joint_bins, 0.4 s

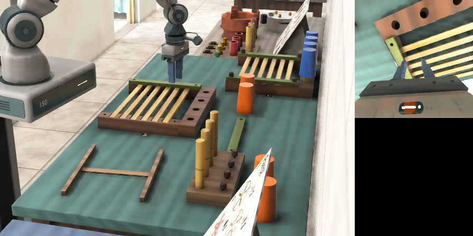R joints -51 39 -5 108 7 34 43, 392 364 871, -1 0 -100, -3 -100 0, 40. Torso joints 542. Base. Camera 1252 -1343 1542, -41 82 -40, 89 45 0

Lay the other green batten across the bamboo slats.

146 137 113 111 142 138 147 107 128 128 128 128
